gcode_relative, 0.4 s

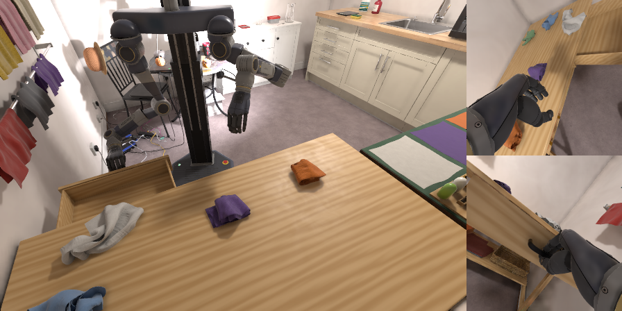R 416 -296 691, 64 26 -72, 67 28 69, 0, tips 15 46 122, 19 53 124, 5 50 123, -12 52 122, -26 63 109. L 443 246 947, 0 1 -100, -93 37 1, 32, tips 15 -23 124, 21 -71 125, 4 -71 125, -12 -71 122, -28 -73 109. Base. Camera 1168 215 1449, -74 2 -67, 5 100 -3

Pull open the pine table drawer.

T1 G91 G1 X-11.5 Y-5.0 Z0.8
T1 M100 (ring) 0.9 -0.4 -0.4
